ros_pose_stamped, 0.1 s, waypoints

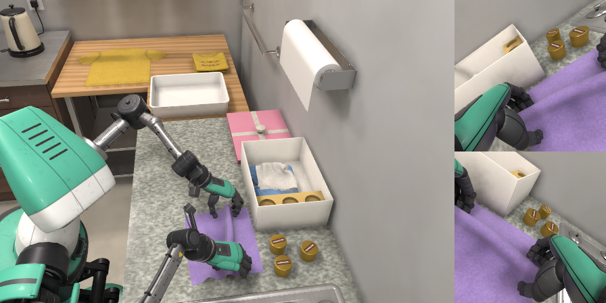R 582 -114 16, 4 13 -99, 100 1 4, 47, tips 15 16 124, 21 78 125, 4 78 125, -13 79 122, -28 80 109. L 596 71 16, 3 -12 -99, -100 0 -3, 47, tips 15 -16 124, 21 -77 125, 4 -78 125, -12 -78 121, -28 -80 109. Base. Camera 498 -669 890, 11 76 -64, 99 -13 0
right_pose: {position: {x: 0.5820, y: -0.1138, z: 0.0161}, orientation: {x: -0.702, y: -0.709, z: -0.059, w: 0.030}}
right_gripper: {position: 0.0468}
right_thumb: {thumb_x: 0.0148, thumb_y: 0.0162, thumb_z: 0.1244}
right_index: {index_x: 0.0207, index_y: 0.0781, index_z: 0.1251}
right_middle: {middle_x: 0.0039, middle_y: 0.0780, middle_z: 0.1250}
right_ring: {ring_x: -0.0127, ring_y: 0.0788, ring_z: 0.1217}
right_little: {little_x: -0.0276, little_y: 0.0805, little_z: 0.1092}
left_pose: {position: {x: 0.5959, y: 0.0707, z: 0.0159}, orientation: {x: 0.704, y: -0.707, z: 0.054, w: 0.032}}
left_gripper: {position: 0.0466}
left_thumb: {thumb_x: 0.0150, thumb_y: -0.0163, thumb_z: 0.1245}
left_index: {index_x: 0.0212, index_y: -0.0774, index_z: 0.1249}
left_middle: {middle_x: 0.0043, middle_y: -0.0783, middle_z: 0.1251}
left_ring: {ring_x: -0.0125, ring_y: -0.0778, ring_z: 0.1213}
left_little: {little_x: -0.0280, little_y: -0.0801, little_z: 0.1091}
base: {forward: 0.0000, left: 0.0000, turn_left: 0.000}

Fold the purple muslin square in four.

right_pose: {position: {x: 0.5824, y: -0.1137, z: 0.0140}, orientation: {x: -0.702, y: -0.709, z: -0.057, w: 0.033}}
right_thumb: {thumb_x: 0.0155, thumb_y: 0.0160, thumb_z: 0.1244}
right_index: {index_x: 0.0207, index_y: 0.0783, index_z: 0.1251}
right_middle: {middle_x: 0.0039, middle_y: 0.0781, middle_z: 0.1251}
right_ring: {ring_x: -0.0127, ring_y: 0.0786, ring_z: 0.1216}
right_little: {little_x: -0.0276, little_y: 0.0802, little_z: 0.1094}
left_pose: {position: {x: 0.5964, y: 0.0708, z: 0.0139}, orientation: {x: 0.703, y: -0.708, z: 0.050, w: 0.034}}
left_gripper: {position: 0.0473}
left_thumb: {thumb_x: 0.0153, thumb_y: -0.0159, thumb_z: 0.1243}
left_index: {index_x: 0.0212, index_y: -0.0773, index_z: 0.1250}
left_middle: {middle_x: 0.0043, middle_y: -0.0782, middle_z: 0.1248}
left_ring: {ring_x: -0.0125, ring_y: -0.0776, ring_z: 0.1213}
left_little: {little_x: -0.0279, little_y: -0.0798, little_z: 0.1091}
base: {forward: 0.0003, left: 0.0001, turn_left: 0.000}
